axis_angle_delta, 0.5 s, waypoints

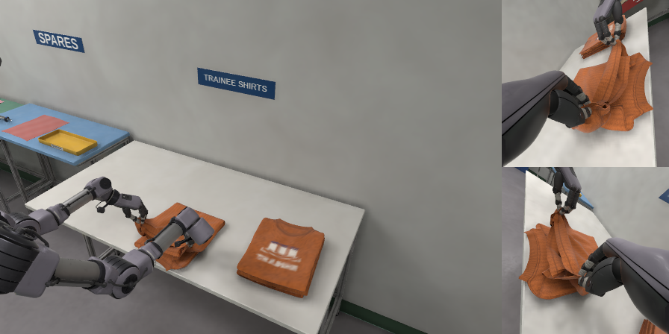R 640 -141 897, 11 14 -98, 59 78 18, 0, tips 15 41 123, 21 56 125, 5 57 125, -11 51 122, -29 52 110. L 636 124 897, 12 -14 -98, -66 73 -18, 0, tips 16 -47 121, 22 -60 127, 5 -57 126, -11 -51 122, -29 -52 109. Base. Camera -139 -841 1900, 74 41 -53, 50 -87 2

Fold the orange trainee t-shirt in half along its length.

right position: 1.1 -0.5 1.8; rotation: -0.65 0.48 -0.59 5.9; thumb: 0.3 2.5 -1.2; index: -0.1 -1.5 -0.6; middle: 0.0 -0.9 -0.4; ring: 0.0 0.0 0.0; little: 0.0 0.0 0.0
left position: 0.8 0.9 1.8; rotation: 0.57 0.57 0.60 6.0; thumb: 0.2 -2.0 -1.0; index: -0.2 2.0 -0.8; middle: 0.0 0.9 -0.4; ring: 0.0 0.0 0.0; little: 0.0 0.0 0.0
base: 0.0 0.0 0.0
